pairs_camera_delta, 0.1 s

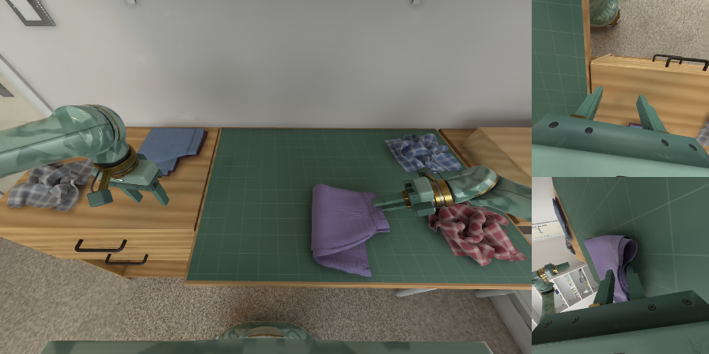R 318 79 559, -81 28 51, 57 55 61, 22. L -283 53 485, 1 62 78, -99 -11 10, 60. Base. Head 0 52. Camera 1325, 0 -62 -78

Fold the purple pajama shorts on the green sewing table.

R: position x=+0 y=+0 z=+0 rotation rx=+0.0 ry=-0.1 rz=+0.0 | base forward=+0 left=+0 turn_left=+0.0 | head pan=+0.0 tilt=+0.1
